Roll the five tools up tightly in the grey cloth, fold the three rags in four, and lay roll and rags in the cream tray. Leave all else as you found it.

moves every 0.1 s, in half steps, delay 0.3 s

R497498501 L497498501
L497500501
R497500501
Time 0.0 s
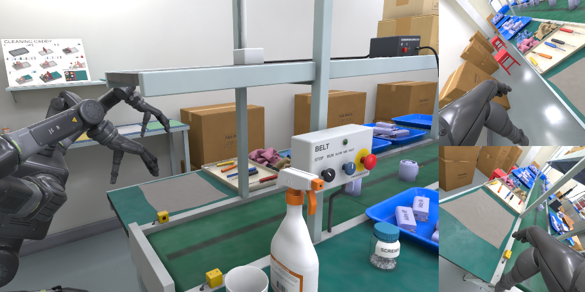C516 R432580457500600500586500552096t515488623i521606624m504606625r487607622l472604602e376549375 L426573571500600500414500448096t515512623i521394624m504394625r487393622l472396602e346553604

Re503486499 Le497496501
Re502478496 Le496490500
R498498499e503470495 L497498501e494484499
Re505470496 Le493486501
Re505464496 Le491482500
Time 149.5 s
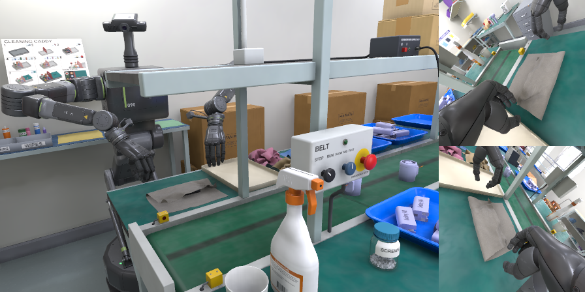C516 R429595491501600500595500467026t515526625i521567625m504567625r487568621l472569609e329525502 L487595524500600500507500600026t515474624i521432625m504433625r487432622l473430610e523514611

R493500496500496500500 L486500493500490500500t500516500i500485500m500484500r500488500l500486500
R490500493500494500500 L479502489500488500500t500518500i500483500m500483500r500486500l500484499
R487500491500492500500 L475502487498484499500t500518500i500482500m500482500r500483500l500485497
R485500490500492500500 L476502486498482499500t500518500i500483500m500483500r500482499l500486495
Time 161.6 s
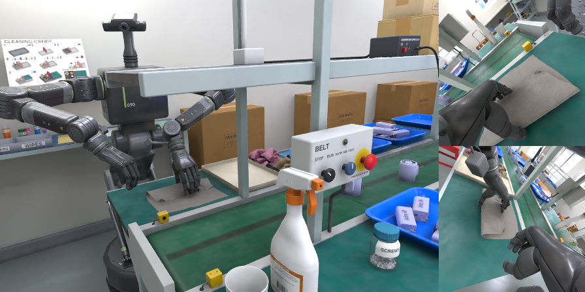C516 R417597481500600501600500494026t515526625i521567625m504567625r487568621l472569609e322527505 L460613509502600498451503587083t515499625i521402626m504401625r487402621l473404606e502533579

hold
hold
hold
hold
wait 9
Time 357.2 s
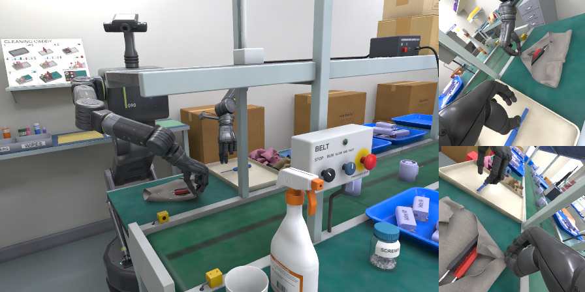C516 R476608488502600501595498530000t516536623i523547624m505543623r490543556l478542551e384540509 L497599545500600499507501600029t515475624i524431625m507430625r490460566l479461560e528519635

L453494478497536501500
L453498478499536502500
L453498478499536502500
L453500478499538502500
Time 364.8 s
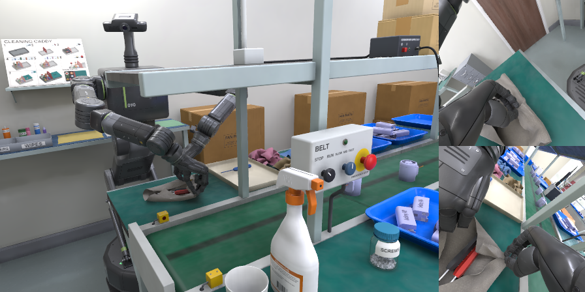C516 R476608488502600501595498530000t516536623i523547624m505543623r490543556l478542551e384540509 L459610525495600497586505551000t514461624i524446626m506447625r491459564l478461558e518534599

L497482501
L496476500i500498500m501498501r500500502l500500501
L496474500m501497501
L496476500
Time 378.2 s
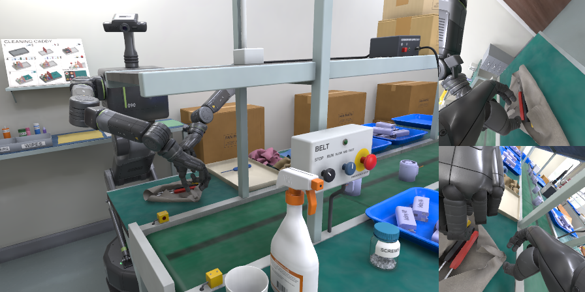C516 R472603486502600500597498523030t515524624i524569625m506569625r490540566l478539560e378536505 L466599516515596475571507570029t515475624i524430625m506430625r491459566l479461559e518519599

R463484506499524502500 L518492496507474508500t500492499i500503500m500504499r500500498l500499498
R461484505499524502500 L519490494507472508500t500501500i500501500m500499500r500500501l501500500e501498503
R461484505500524500500 L521490495509472509500m500499501r500500501
R461484505502524501500e469454495 L518490496509474509500l500500501
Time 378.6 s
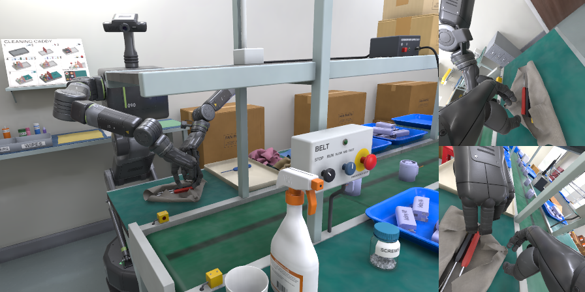C516 R465601486501600500600499507030t515524624i524569625m506569625r490540566l478539560e369529502 L470598515512598483557507582026t515473624i524431625m506432625r490459565l478461559e519520601

R463486506502522501500e479448498 L518492496506474510500m500499500
R464484504500524500500e479446501 L521490495506474510500
R464484504500524500500 L522490496507474508500
R463484506500524500500e477464502 L520492497509474509500
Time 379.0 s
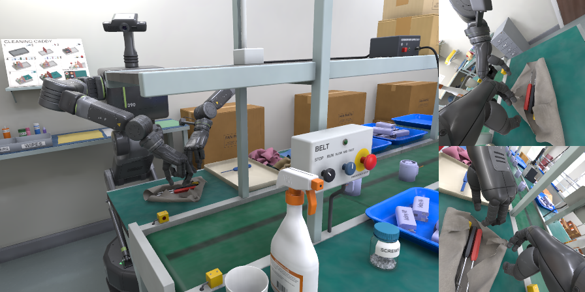C516 R458598487501600500600499490030t515524624i524569625m506569625r490540566l478539560e362519501 L474597514508599491540505591029t515475624i524431625m507431626r490460566l478461559e519520601

R466486505502522501500e475478501 L518492496507474508500
R470488505501520503500e473490500 L515492497505478507500
R479488503499516502500e476500499 L513492497504484505500
R487492503
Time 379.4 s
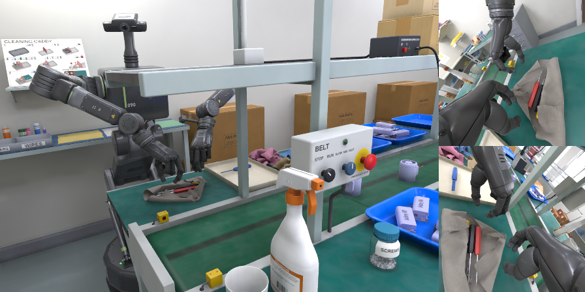C516 R451596488501600500597499475030t515524624i524569625m506569625r490540566l478539560e357511501 L478596513503600497523502597029t515475624i524431625m507430625r490459566l478461559e519520602

hold
L499498502500500500500
hold
L499498502
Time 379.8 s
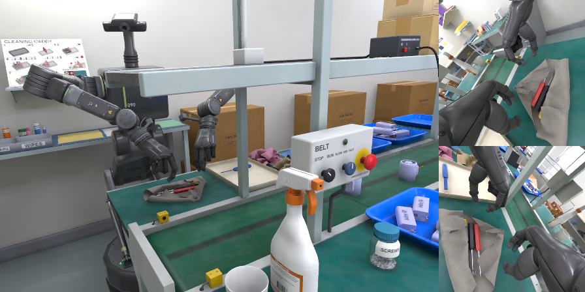C516 R448594488500600500595500468030t515524624i524569625m506569625r490540566l478539560e354511501 L479595513500600500516500599029t515475624i524431625m507430625r490459566l478461559e519519602

hold
hold
R501498503
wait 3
R498508508503498504500t500504500i500497500m500498500
R497520514503496508500t500509500i500491500m500492500
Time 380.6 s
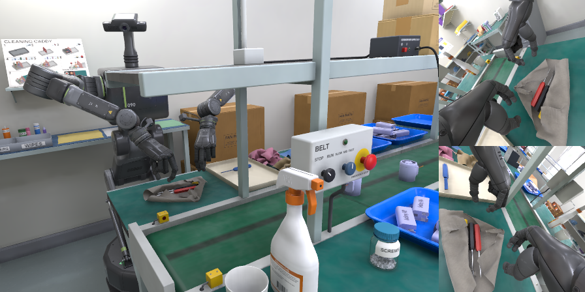C516 R448594488500600500595500468030t515524624i524569625m506569625r490540566l478539560e354511501 L479595513500600500516500599029t515475624i524431625m507430625r490459566l478461559e519519602

R498536521504494513500t500512500i500488500m500489500
R498546526505492516500t500502500i500499500m500499500
R497552528506490519500t501508498i499496499m500497499r500500498l501500499
R496548525504490518500t500503500i500497500m500496500r500499500l501500500e539520502
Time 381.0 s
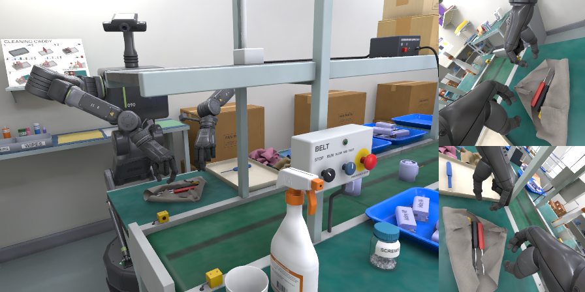C516 R448598490495600502595505470015t515532625i524561626m506562625r490540566l478539560e357513501 L479595513500600500516500599029t515475624i524431625m507430625r490459566l478461559e519519602

R497538519t501505498i499495499m500496499r500500499l500500499
R498528508t501509497i499494498m500495498r500500498l500500498
R499524502500500500500t500498500i500499500m500501500r500500501l500500501
R498520499t500502500i500498500m500498500r500501500l501500500
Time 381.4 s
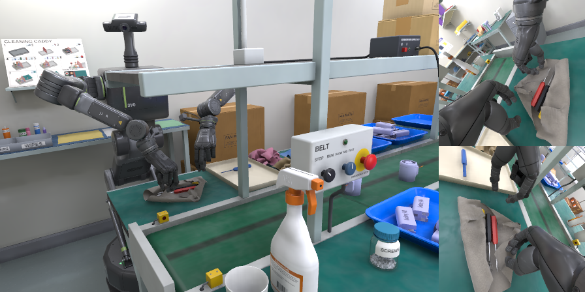C516 R447608495484599504596517476005t515537624i524557625m506558625r490540566l479539559e364517501 L479595513500600500516500599029t515475624i524431625m507430625r490459566l478461559e519520602

R498514490t500506498i500497499m499496499r500501498l500500498
R497506480t501513495i499494497m499493497r500500497l501500497
R498500472t499496502i500502501m500502501r500499501l500500501
R498498470t500495502i500501501m500503502r500500501l500500501
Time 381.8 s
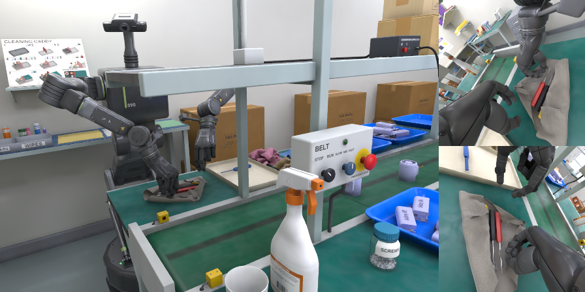C516 R447613494483599504596517476000t516541622i523554624m506556624r490541565l479539558e365520501 L479595513500600500516500599029t515475624i524431625m507430625r490459566l478461559e519520602

R496498469t500501500i500498500m500501501r500501499l500501500
R496498469t500496501i501502500m500501501r500500501l500500501
R498498470
R498498470i500503501r500500502
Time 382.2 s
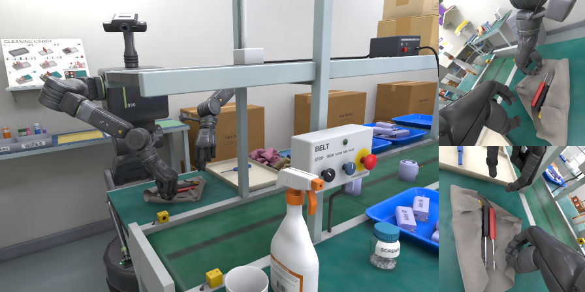C516 R447613488483599504596517476000t515541623i523554625m506556624r490541564l478540558e364523501 L479595513500600500516500599029t515475624i524431625m507430625r490459566l478461559e519520602

R498498470t500498501r500500501
R498496470
R498496470
R497496471e506508501
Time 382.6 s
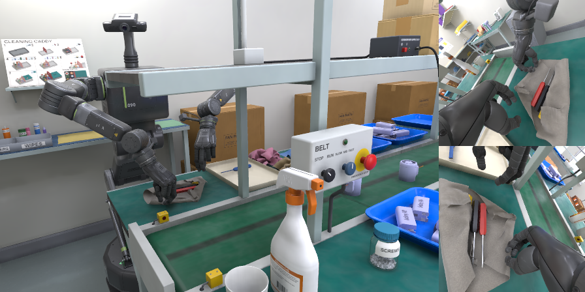C516 R446613482483599504596517476005t515537624i524557625m506557625r490540566l478539559e363525501 L479595513500600500516500599029t515475624i524431625m507430625r490459566l478461559e519520602

R498486481
R500474491
R499464497
R497462501
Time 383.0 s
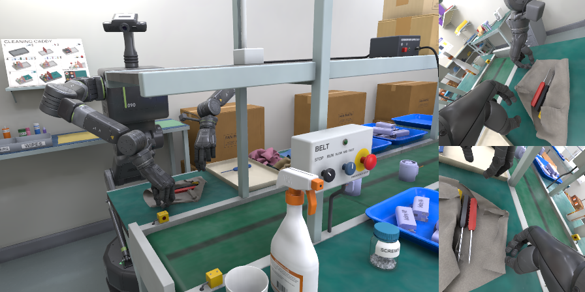C516 R446613476483598505596517476005t515537624i523557625m506557625r490540566l478539559e364527501 L479595513500600500516500599029t515475624i524431625m507430625r490459566l478461559e519520602

R499468502
R499474502
hold
hold
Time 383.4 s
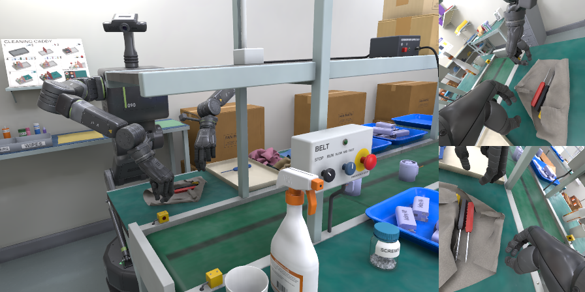C516 R446606475484599504596517476005t515537624i523557625m506557625r490540566l478539559e362523500 L479595513500600500516500599029t515475624i524431625m507430625r490459566l478461559e519520602

hold
L492506494501502494500t500498500i500503500m500502500
L484514483504502488500t500492500i500508500m500508500
L476524472506504480500t500489500i500512500m500512500
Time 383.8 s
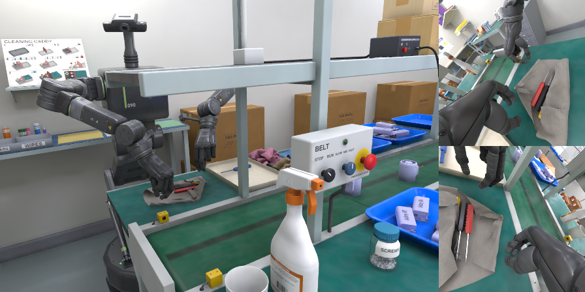C516 R446604475483599504596517476005t515537624i523557625m506557625r490540566l478539559e362523500 L479595513500600500516500599029t515475624i524431625m507430625r490459566l478461559e519520602

L472530463506506476500t500496500i500501500m500503500
L467536459506506471500t500495499i500503499m500502499r500500499
L467536459507506472500t499500500i500503500m500502500r500501500
R499496502 L473532466506504476500t500498500m500504500e444508438
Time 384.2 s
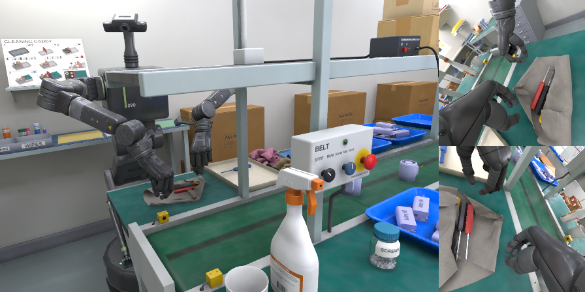C516 R446605475483599504596517476005t515537624i523557625m506557625r490540566l478539559e362523500 L476599508512599503518495598012t515467624i524440626m507440625r490459566l478461559e514521592

L480530474503504481500t500498500m500504500
L488526487501502489500i500502500m500501500
L496526498t501492498i499505498m499504498r500499498l501500499
L501522503t500500501i500500499m499500500r500499500l501500500
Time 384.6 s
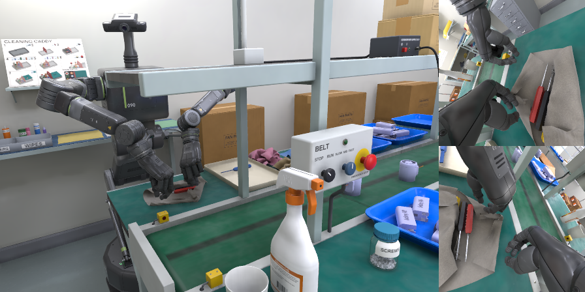C516 R446604475484599504596517476005t515537624i523557625m506557625r490540566l478539559e362523500 L471607500528596507520488597008t515465624i524443626m507442625r490460566l478461559e503523580

L503520504t500496499i499503499m500502499r500499499
L511514501t499503501i501497501m501499501r500500501
L520508501t500498499i500500501m501500500
L527502500t500502501i501498501m500499501
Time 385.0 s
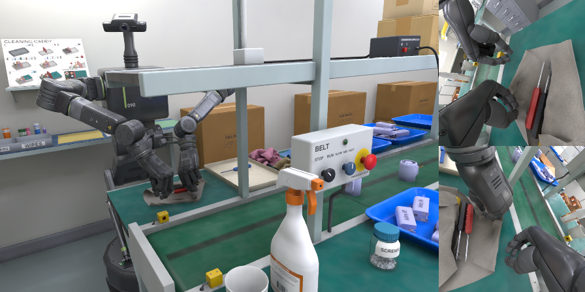C516 R446604475484599504596517476005t515537624i523557625m506557625r490540566l478539559e362523500 L471612500530595507520487597002t515462624i523445624m506444624r490460566l479461559e502526578

L531498500i500499500
L534498499i500498500
L533500501i500498500
L531500500e506496505
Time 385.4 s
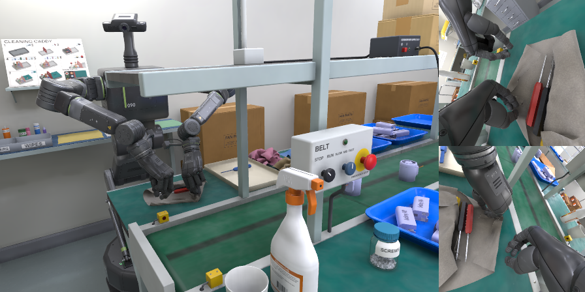C516 R446604475484599504596517476005t515537624i523557625m506557625r490540566l478539559e362523500 L476613500530595507520487597003t515463624i524445625m506443625r490460566l479461559e503527580

L531498500
L534498499i500498501
L531498500
L531500500
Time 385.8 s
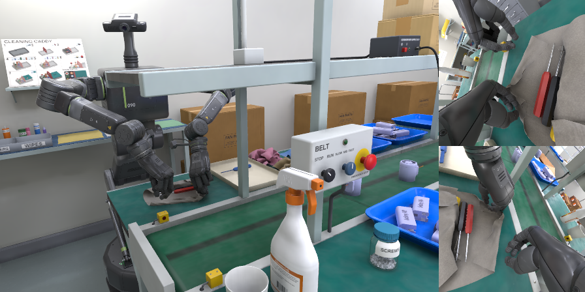C516 R446604475484599504596517476005t515537624i523557625m506557625r490540566l478539559e362523500 L482613499530595507520487597005t515463624i524444625m506443625r490460566l479461559e505526581

L531500500
L533500501
L531498500i501499500
L531496500
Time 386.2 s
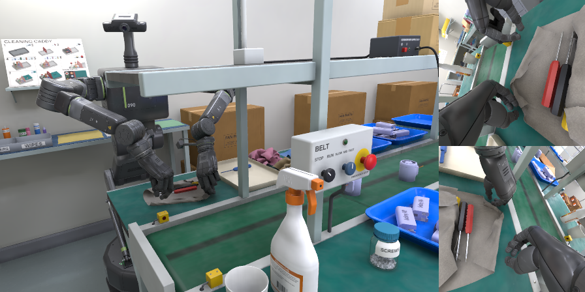C516 R446604475484599504596517476005t515537624i523557625m506557625r490540566l478539559e362523500 L489613499530595507520487597005t515463624i523443625m506443625r490460566l479461559e507527583

L527492500
L515480501
L504466500i500501500
L499460502e503476504
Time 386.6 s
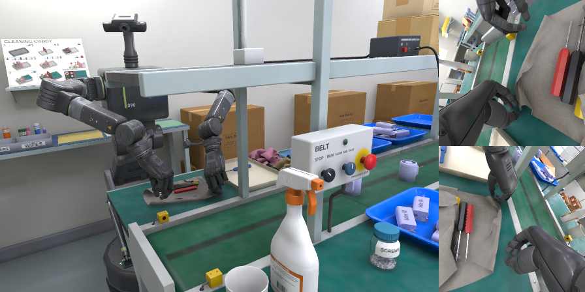C516 R446604475484599504596517476005t515537624i523557625m506557625r490540566l478539559e362523500 L495613499530595507520487597005t515463624i524442625m506443625r490460566l479461559e508527585

L499462502i499501500e501474503
L499468502
L499476502
L499486502
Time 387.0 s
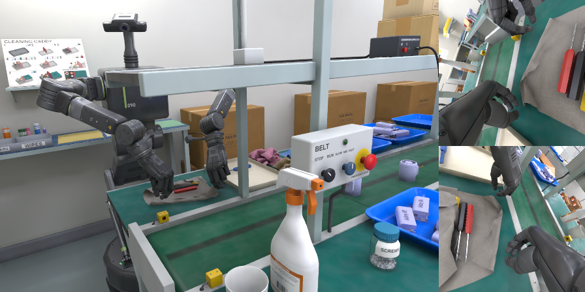C516 R446604475484599504596517476005t515537624i523557625m506557625r490540566l478539559e362523500 L496606499530595506520487597005t515463624i524443625m506443625r490460566l479461559e509523586

L499492502
hold
hold
hold
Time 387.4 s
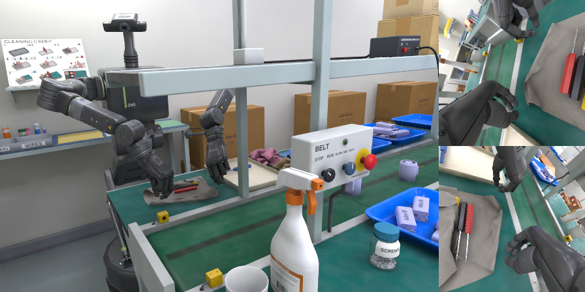C516 R446604475484599504596517476005t515537624i523557625m506557625r490540566l478539559e362523500 L496603499530595507520487597005t515463624i523443625m506443625r490460566l479461559e509521587

R494500512495504502500
R487502525489506503500
R480504539481510506500
R474506552477514506500e496460503
R474508561472516506500e495478502
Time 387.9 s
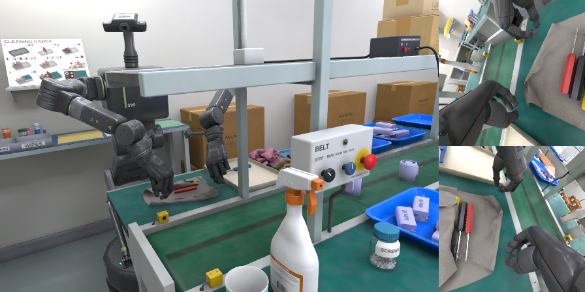C516 R445605477483598502595517475005t515537624i523557625m506557625r490540566l478539559e361520500 L496603498530595507520487597005t515463624i523443625m506443625r490460566l479461559e509521587

R474508556475516505500e494502499
R481510542479514503500e496512498
R487514529486510502500
R495518515
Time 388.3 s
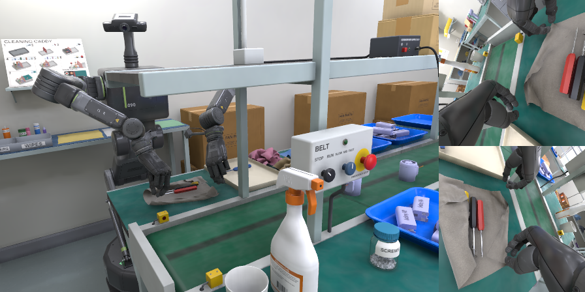C516 R440606486478597488592516463005t515537624i523557625m506557625r490540566l478539559e360515501 L496603499530595507520487597005t515463624i523443625m506443625r490460566l479461559e509521587

R499520506497502501500
R498520499
R500518496
R501510485
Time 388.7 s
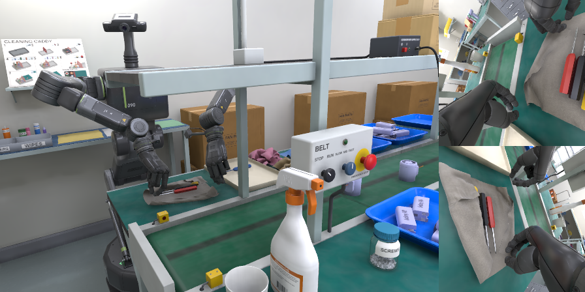C516 R438610491477595481589513457005t515537624i523557625m506557625r490540566l478539559e361518500 L496603499530595507520487597005t515463624i523443625m506443625r490460566l479461559e509521587

R504504475
R504498471e498510499
R502498470e492520498
R502498470
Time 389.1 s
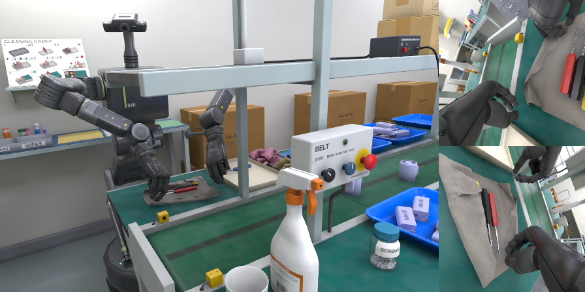C516 R438613488476595481589513457005t515537624i523556625m506557625r490540566l478539559e361520500 L496603499530595507520487597005t515463624i523443625m506443625r490460566l479461559e509521587

R503498468
R505498469
R504498471i501501500
R504498471
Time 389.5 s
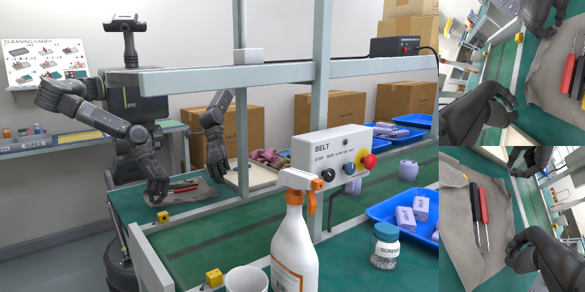C516 R439613482476595481589513457004t515537624i523556625m506557625r490540566l478539559e361523500 L496603499530595507520487597005t515463624i523443625m506443625r490460566l479461559e509521587

R502498470i501502500
R502498470
R502498470
R504498471i500501501
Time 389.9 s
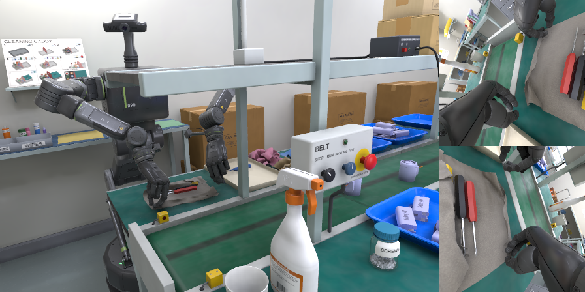C516 R440613476476595481589513457005t515537624i524556625m506557625r490540566l478539559e362523500 L496603499530595507520487597005t515463624i523443625m506443625r490460566l479461559e509521587

R504498471
R503494472
R502490474
R501478485i499501500
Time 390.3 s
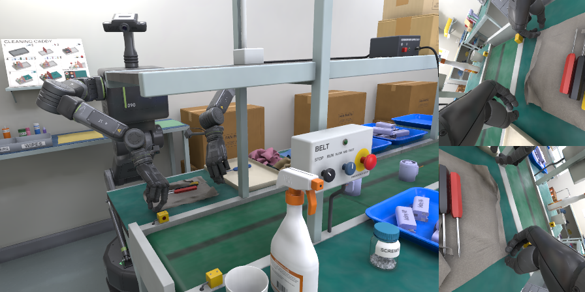C516 R441613469476595481589514457005t515537624i524557625m506557625r490540566l478539559e363524500 L496603499530595507520487597005t515463624i523443625m506443625r490460566l479461559e509521587

R500468496i499500500e504480500
R499460502i500499500
R501462503
R499468502
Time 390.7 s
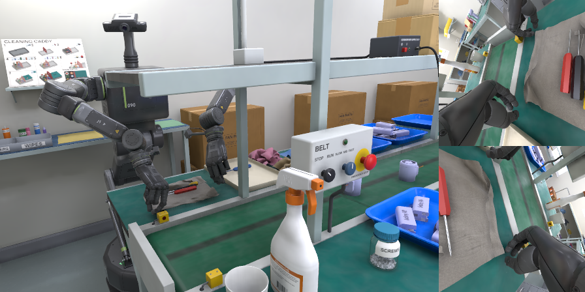C516 R441611465477595481589513457005t515537624i524557626m506557625r490540566l478539559e363523500 L496603498530595507520487597005t515463624i523443625m506443625r490460566l479461559e509521587

R499476502
R499484502
hold
hold
